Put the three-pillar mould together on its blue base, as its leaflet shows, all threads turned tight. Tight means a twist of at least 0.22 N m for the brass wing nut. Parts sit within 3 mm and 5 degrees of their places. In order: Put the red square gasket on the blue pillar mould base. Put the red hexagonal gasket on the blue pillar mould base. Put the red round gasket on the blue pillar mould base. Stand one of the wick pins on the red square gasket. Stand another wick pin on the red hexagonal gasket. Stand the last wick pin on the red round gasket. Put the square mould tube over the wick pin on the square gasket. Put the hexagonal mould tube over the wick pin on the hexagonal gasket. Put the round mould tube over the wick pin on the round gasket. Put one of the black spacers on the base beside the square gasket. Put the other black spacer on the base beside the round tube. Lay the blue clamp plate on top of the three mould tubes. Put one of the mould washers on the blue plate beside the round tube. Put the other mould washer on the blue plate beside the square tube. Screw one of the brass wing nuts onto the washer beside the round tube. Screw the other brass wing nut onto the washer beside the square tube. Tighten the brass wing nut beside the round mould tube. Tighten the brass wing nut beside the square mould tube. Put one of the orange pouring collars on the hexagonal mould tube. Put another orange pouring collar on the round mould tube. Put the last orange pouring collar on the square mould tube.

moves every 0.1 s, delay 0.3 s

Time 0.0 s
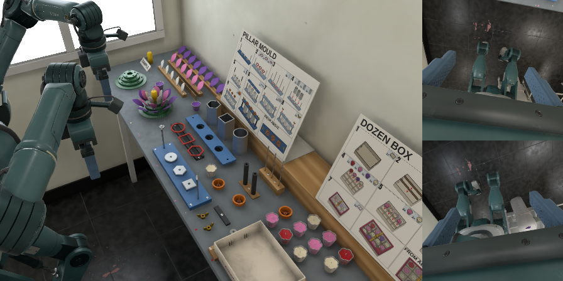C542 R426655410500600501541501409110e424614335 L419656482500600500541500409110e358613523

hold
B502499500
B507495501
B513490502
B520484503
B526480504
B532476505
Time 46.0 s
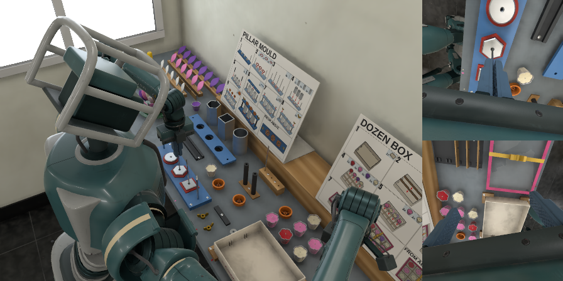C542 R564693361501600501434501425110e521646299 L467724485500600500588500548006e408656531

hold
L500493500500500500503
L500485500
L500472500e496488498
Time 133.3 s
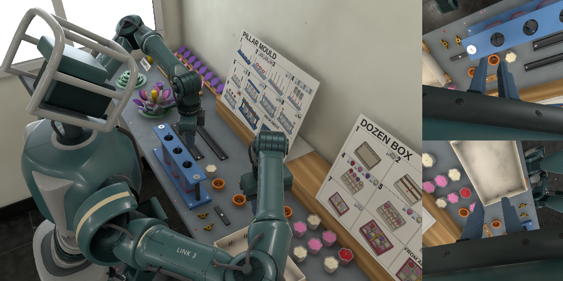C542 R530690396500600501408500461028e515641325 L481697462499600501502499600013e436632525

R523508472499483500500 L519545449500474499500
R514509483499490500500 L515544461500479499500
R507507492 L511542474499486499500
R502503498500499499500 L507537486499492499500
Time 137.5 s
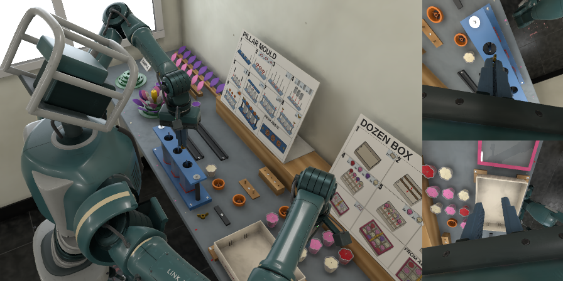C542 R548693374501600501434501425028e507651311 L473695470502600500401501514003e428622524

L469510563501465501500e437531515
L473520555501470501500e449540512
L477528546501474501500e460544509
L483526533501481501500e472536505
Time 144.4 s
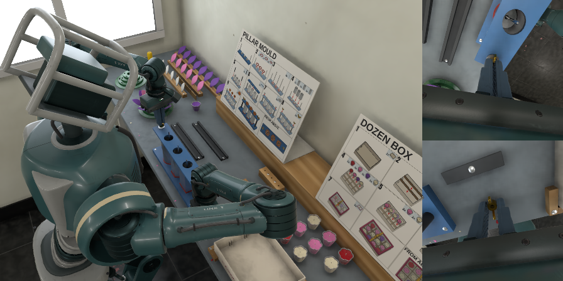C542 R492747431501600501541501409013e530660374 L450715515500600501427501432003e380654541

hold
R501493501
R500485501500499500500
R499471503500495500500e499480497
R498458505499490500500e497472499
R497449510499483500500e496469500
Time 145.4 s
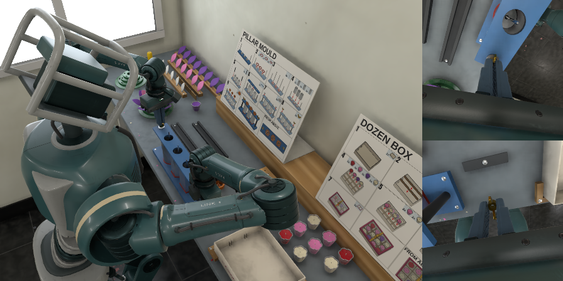C542 R491729433501600501554500416013e528649373 L450715515500600501427501432003e380654541

R493467523499461500500
R493481523499460500500e494495522
R493493522500461500500
R494504519501466500500
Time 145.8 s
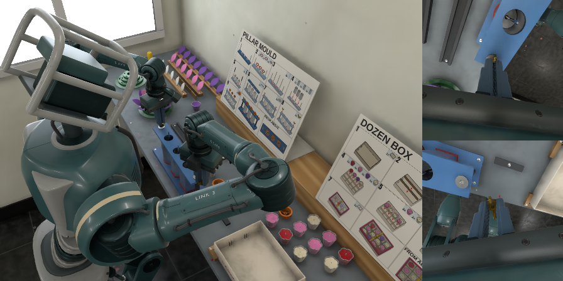C542 R488707442500600501589500454013e525640377 L450715515500600501427501432003e380654541

R495512516500473500500
R496515511500481500500
R498513507501488500500
R499508503
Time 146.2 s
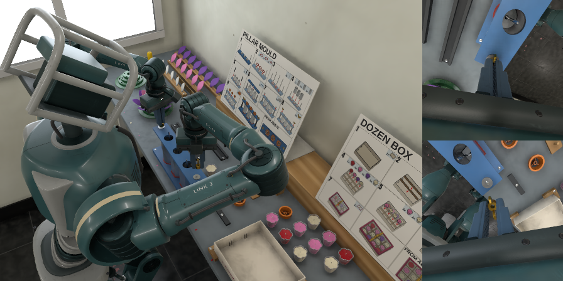C542 R486702451500600501600500508013e524640386 L450715515500600501427501432003e380654541

R500503501
hold
hold
R500504500
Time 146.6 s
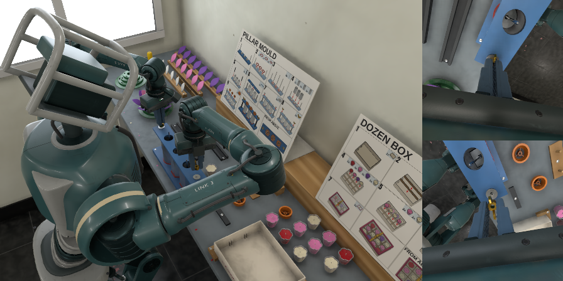C542 R484707454500600501596500528013e524644390 L450715515500600501427501432003e380654541

R500508500
R500513501
R499515501
R499512500
R500508500
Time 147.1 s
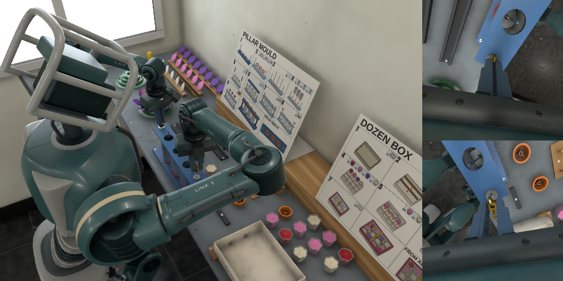C542 R484709454500600501596500527013e524645390 L450715515500600501427501432003e380654541

R500506500
R500505501
R500504501
R500503500
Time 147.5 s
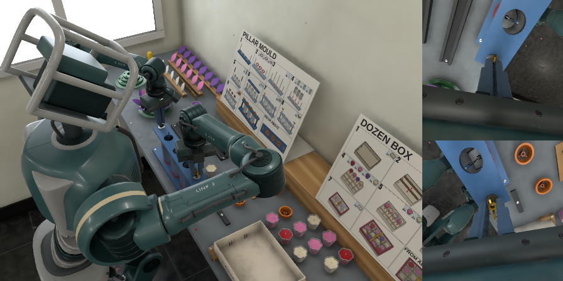C542 R484714454500600501596500527013e524648391 L450715515500600501427501432003e380654541

hold
hold
R500503500500521500500 L500502500500521500500
R500503500500542500500e499494500 L500502500500542500500
R500503500500550501500 L500502501500551500500
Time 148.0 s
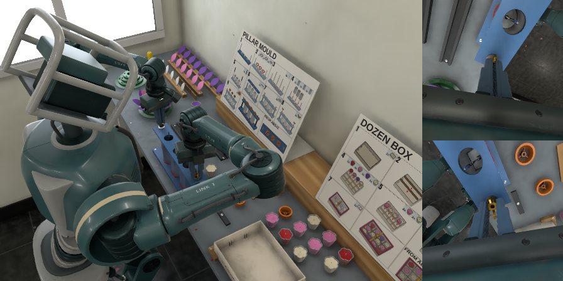C542 R484716454500600501596500527013e524649391 L450715515500600501427501432003e380654541

R500503500500551501500 L500502501500552500500e502498499
R500503500500552501500 L500502500500552501500
R500503500500552501500e498493500 L500502500500552500500
R500503500500552501500 L500502500500552500500
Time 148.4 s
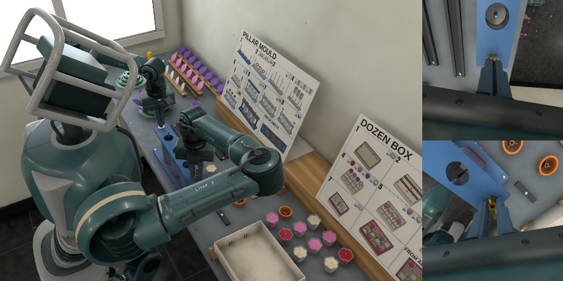C542 R484716454500600501599500489013e524647391 L450715515500600501406501465003e379654541

R500503500500552501500 L500502501500552500500
R500503500499551501500 L500502501501551500500
R500503500499551501500e497492502 L500502500501551500500e501498500
R500503500500552501500 L500502500500552500500
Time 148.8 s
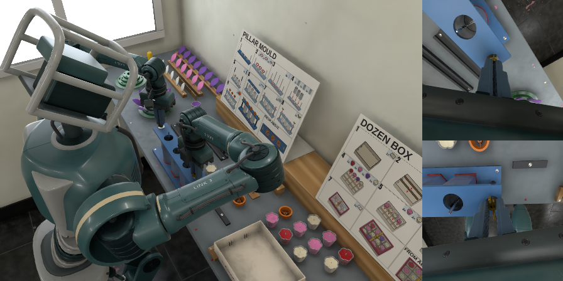C542 R484716454500600502557502418013e523644391 L450715515500600500412500548003e380654541

R500503500500552501500 L500502500500552500500
R500503500500553501500 L500502500500552500500
R500503500499552501500e496490502 L500502500500552500500
R500503500499552501500 L500502500500552500500
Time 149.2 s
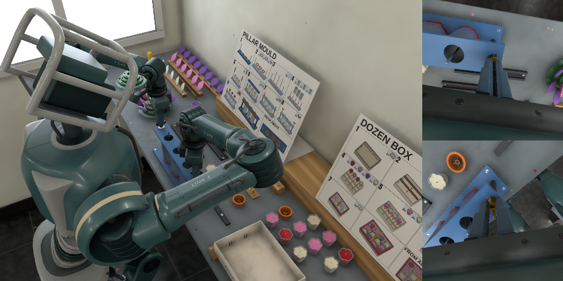C542 R484716454500600502486502401013e522640392 L450715515500600501468499595003e380654541

R500503500499552500500 L500502500500552500500e499499500
R500503500500551500500 L500502500500552500500
R500503500500549501500 L500502500500549500500
R500502500500531501500 L500502500500531500500
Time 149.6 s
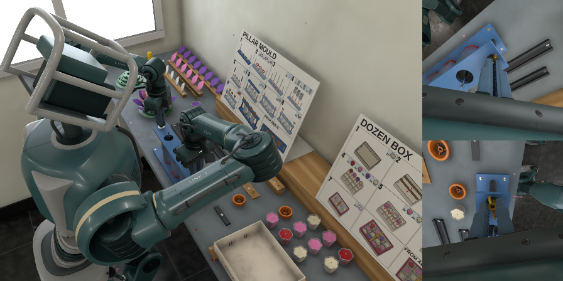C542 R484716454499600502421501438013e520637392 L450715515500600501542499591003e380654541

R500502500500512500500
hold
L500502500500501500500
hold
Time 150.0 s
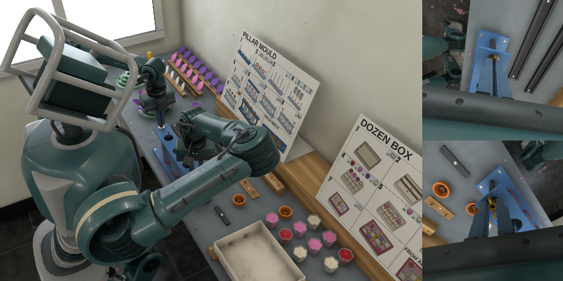C542 R484716454500600502400500494013e519633392 L450715515500600501586500550003e380655541

hold
R500502500500500500525 L500502500500500500535
hold
R500502500
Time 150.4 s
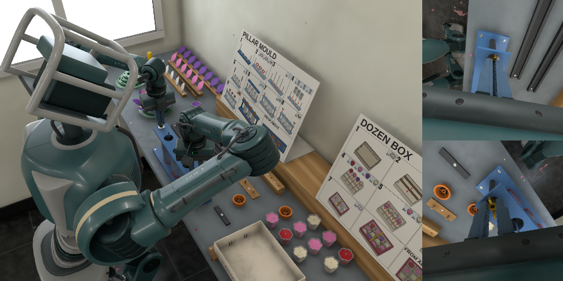C542 R484716454500600502400500499013e519633393 L450715515500600501589499546003e379655541

hold
hold
hold
R501499501 L500500499
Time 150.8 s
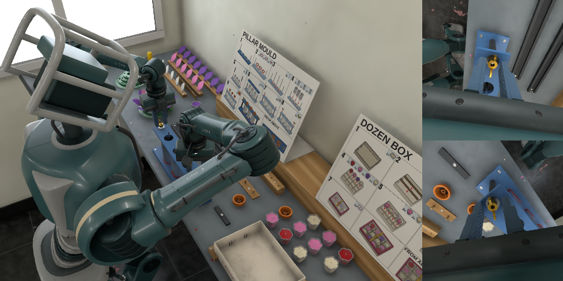C542 R484716455500600502400500499034e519633393 L450715515500600501589500546026e380655541

R506496509 L499499490
R512493516 L497499480
R516495516 L493500478
R517498511 L489500482
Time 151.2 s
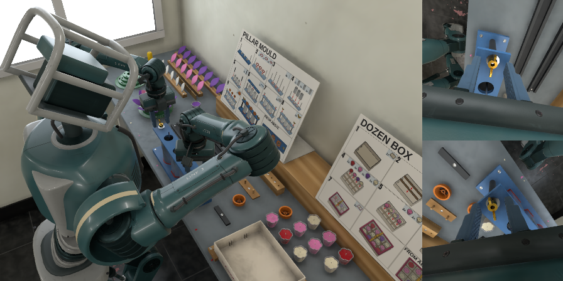C542 R484716454500600502400500499038e519633393 L450715515500600501589499546038e380655541

R518500500500500500500 L484500492
R518500489500500500500e506499484 L479500502
R512501479e506495479 L480500513
R503500474 L485500521
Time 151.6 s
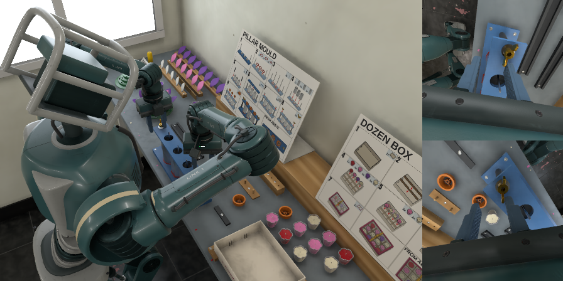C542 R490714460499600502400500498038e519635394 L447715508501600501589499546038e380654541

R494500475 L494500525
R487500480 L503500524
R482500492 L513501517
R479501503 L520501508
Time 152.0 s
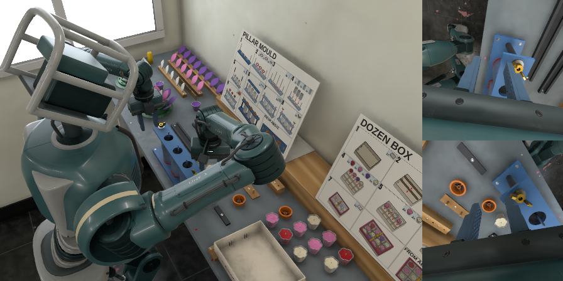C542 R495714455499600502400499499038e521634386 L440715510501600500589499546038e369660538

R482501513 L522500496e525484508
R487500521 L520500487e528482506
R497500526 L513500479
R505500526 L506500475
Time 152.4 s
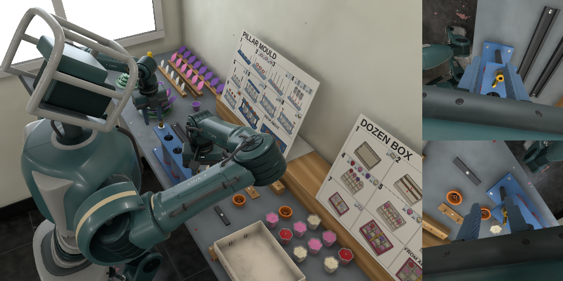C542 R489714449500600502400500499037e521632386 L443715518500600500589500546037e372659539

R514500519 L496500477
R519500509 L487500483
R520500497 L481501493
R518500487 L478501503
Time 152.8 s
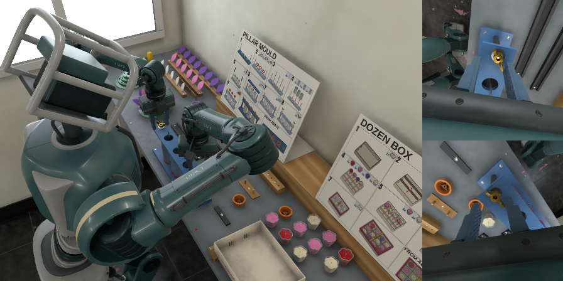C542 R486714459499600501400499498038e518634395 L450715511500600501589499546038e382653541

R512501479 L480500514
R504500475 L485500521
R494500475 L494500525
R486500480e499491490 L503500524
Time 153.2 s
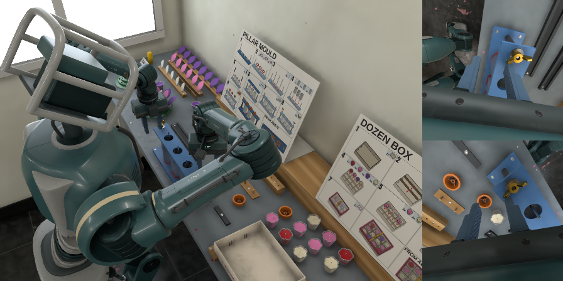C542 R494714458499600502400499499038e520635391 L443715508501600501589499546038e375656540

R481501491 L513500516
R480501502 L520500508
R482501513 L522500497
R487500521 L520500487
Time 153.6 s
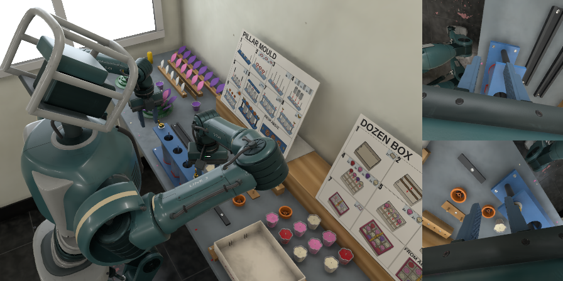C542 R492714449500600502400500499038e522633384 L440715517500600500589500546037e368661537

R496500525 L513500478e524484504
R505500526 L506500475e518487502
R514500519 L496500478500500500500e506496501
R519500510 L487501483
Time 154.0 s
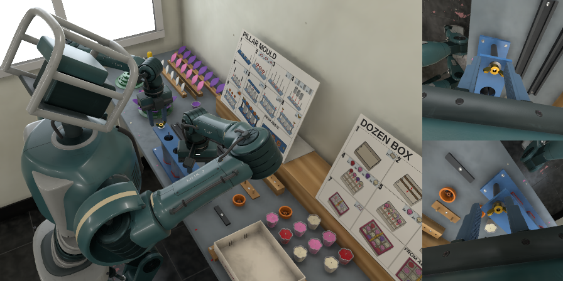C542 R486715453500600501400500498038e519632391 L448715516500600501589500546037e378656540

R520500498 L481501493
R519500487 L478501503
R512500478 L480500514
R504500474 L486500521
